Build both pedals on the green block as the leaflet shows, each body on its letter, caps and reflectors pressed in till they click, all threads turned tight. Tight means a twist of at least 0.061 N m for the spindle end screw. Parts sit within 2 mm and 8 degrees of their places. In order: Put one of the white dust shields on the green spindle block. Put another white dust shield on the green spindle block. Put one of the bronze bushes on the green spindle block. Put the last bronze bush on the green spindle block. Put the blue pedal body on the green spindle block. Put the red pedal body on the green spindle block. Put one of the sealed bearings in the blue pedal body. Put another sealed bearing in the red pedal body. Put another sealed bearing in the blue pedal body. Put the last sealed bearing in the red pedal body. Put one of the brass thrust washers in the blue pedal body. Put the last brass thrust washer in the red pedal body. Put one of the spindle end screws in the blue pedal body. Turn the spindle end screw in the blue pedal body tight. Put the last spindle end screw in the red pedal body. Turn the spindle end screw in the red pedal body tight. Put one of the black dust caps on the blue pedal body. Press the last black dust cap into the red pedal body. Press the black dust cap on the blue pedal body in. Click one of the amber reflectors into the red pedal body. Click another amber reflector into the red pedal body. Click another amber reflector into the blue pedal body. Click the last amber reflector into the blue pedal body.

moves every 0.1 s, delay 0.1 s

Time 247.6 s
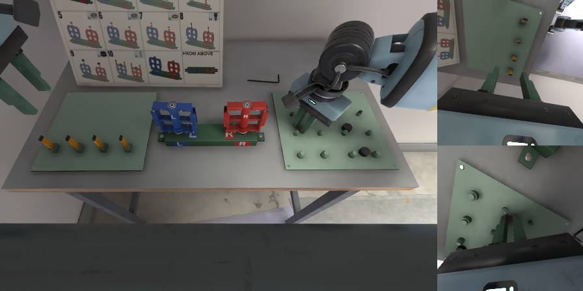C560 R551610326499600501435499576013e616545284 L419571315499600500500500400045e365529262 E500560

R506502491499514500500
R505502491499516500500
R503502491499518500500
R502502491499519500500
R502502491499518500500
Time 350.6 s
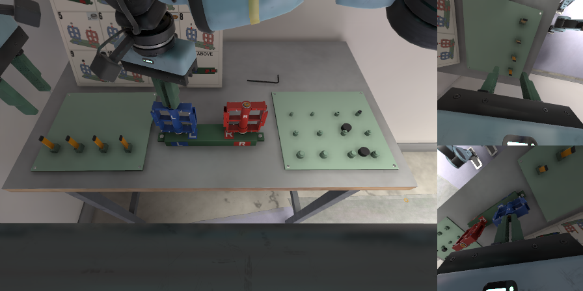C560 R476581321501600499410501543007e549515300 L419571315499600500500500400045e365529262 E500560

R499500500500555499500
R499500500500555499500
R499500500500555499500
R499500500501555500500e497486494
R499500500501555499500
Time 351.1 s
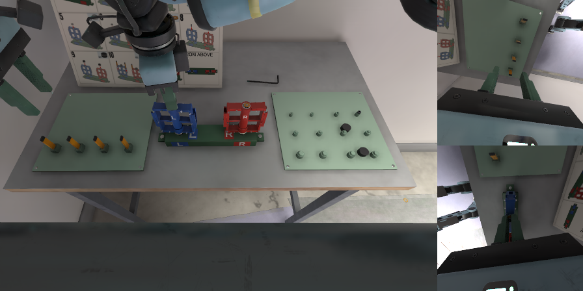C560 R476582321500600498491502600007e548511298 L419572315499600500500500400045e365530263 E500560

R499500500500555499500
R499500500500556500500
R499500499500556500500e493485492
R499500499500551499500
R499500499500532499500
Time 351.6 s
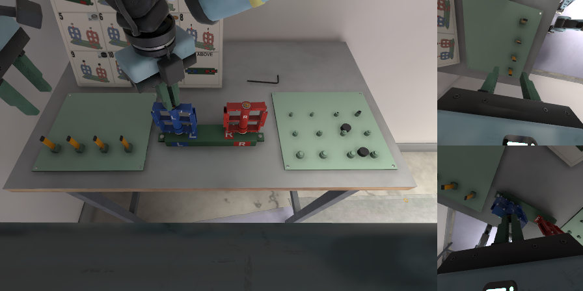C560 R476581321500600499581501558007e545504294 L419571315499600500500500400045e365530262 E500560

hold
hold
hold
R499500499500477501510
R499500499500454501507
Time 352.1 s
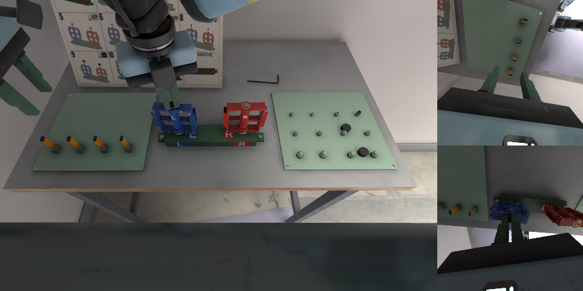C560 R476581321501600499595500533007e544502293 L419572315499600500500500400045e365530262 E500560

R500500500500445501500
R501500501500445500500
R501500501500445500500e503510505
R500500501500445501500
R500500500500445501500
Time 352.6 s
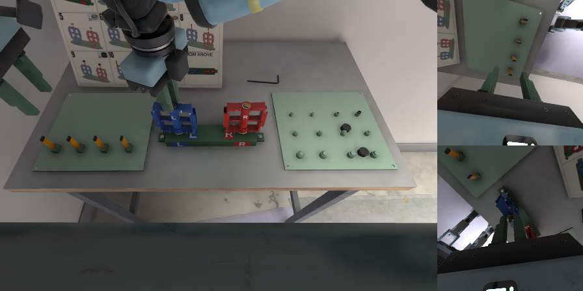C560 R476581321500600499529501596014e547508297 L419572315499600500500500400045e365530262 E500560

R500500500500445501500
R500500500500445500500
R500500500500446500500e502509503
R500500500500446501500
R500500500500445501500
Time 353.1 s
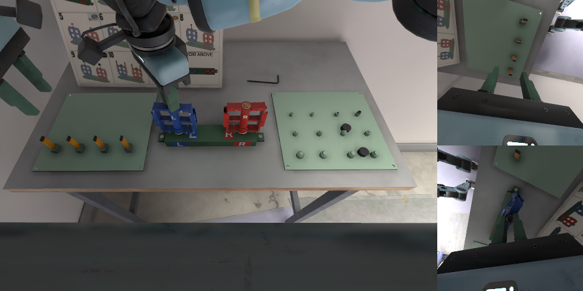C560 R476581321500600499433501574014e549514299 L419572315499600500500500400045e365530262 E500560

R500500500500445500500
R500500500500445500500e500507502
R500500500500445501500
R500500500500445501500
R500501500500446500500
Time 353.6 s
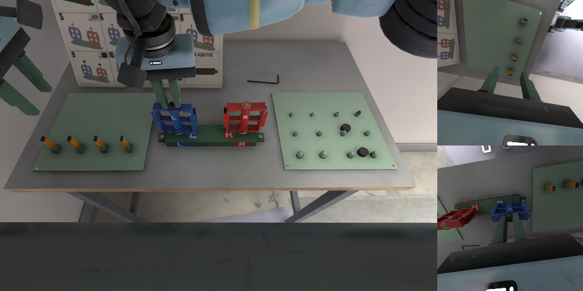C560 R476581321500600499402500480014e550519301 L419572315499600500500500400045e365530263 E500560

R500500500500453500486e500502500
R500500500500492500500
R500500500500534500500
R500500500500554499500
R500500500500558499500
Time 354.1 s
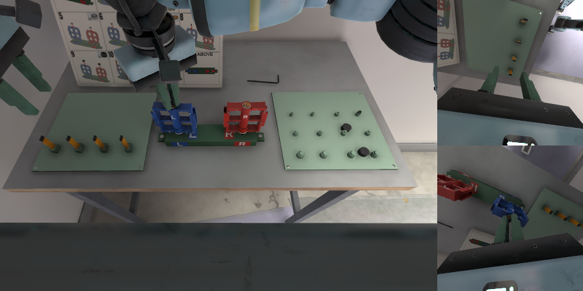C560 R476581321500600499415500448007e550520301 L419571315499600500500500400045e365530262 E500560

R500500500500558499500
R499500500500558500500e498489497
R499500500500558499500
R499500500500558499500
R499500500500558499500
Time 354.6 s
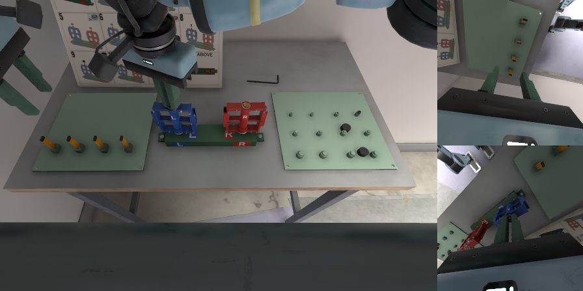C560 R476582321500600499414501551007e549515300 L419572315499600500500500400045e365530263 E500560

R499500500500558500500e498489496
R499500500500558500500
R499500500500558499500
R499500500500558499500
R499500500501558499500e494485493
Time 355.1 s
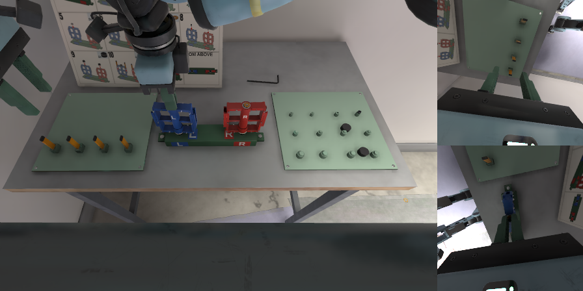C560 R476581321500600498506502600007e548510298 L419571315499600500500500400045e365530263 E500560

R498500500501558499500
R498500500500558499500
R499500500500558500500
R499500500500554500500e492486491
R499500500500534500500
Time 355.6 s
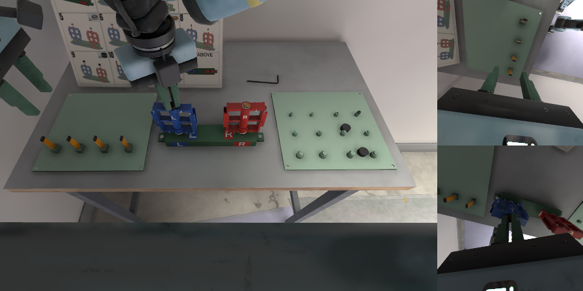C560 R476582321500600499591500541007e545504294 L419572315499600500500500400045e365530263 E500560

hold
hold
hold
R499500500500476500510
R499500500500452500507
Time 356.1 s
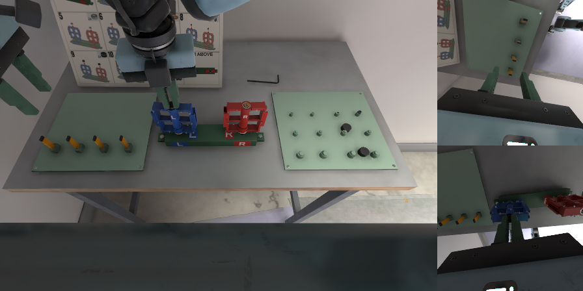C560 R476581321500600499599500512007e543500292 L419571315499600500500500400045e365530262 E500560

R499500500500442501500
R500500501500442501500
R501500500500443501500e505510506
R501500500500443501500
R500499500500442501500
